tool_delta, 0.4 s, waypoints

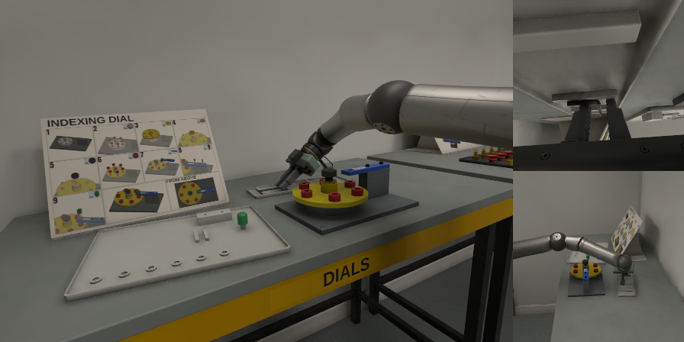R 63 238 850, -72 64 -26, 34 0 -94, 19. Camera 260, -1 22 98, 100 6 0

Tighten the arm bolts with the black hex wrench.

R500500500500500500481
